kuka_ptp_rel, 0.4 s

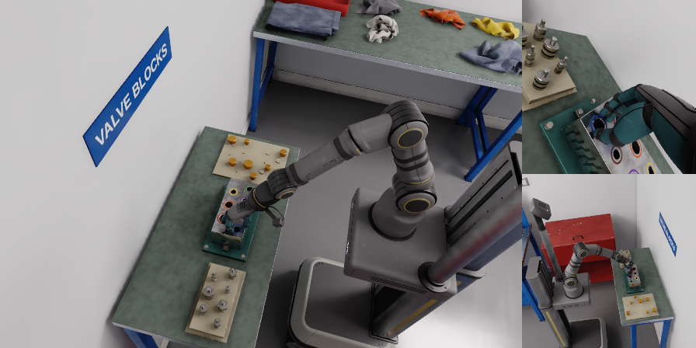R joints -9 21 12 113 -22 11 20, 507 175 102, 0 1 -100, 95 33 0, 19, tips 12 23 105, 21 54 105, 5 56 105. Torso joints 581. Base. Camera 391 687 1018, 8 -62 -78, -97 -24 9

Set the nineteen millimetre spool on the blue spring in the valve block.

PTP_REL {A1 0.52, A2 -0.77, A3 1.00, A4 -0.73, A5 0.65, A6 1.58, A7 -0.48}
GRIP(21.1)
SET_index({index_x -1.0, index_y 1.3, index_z 0.0})
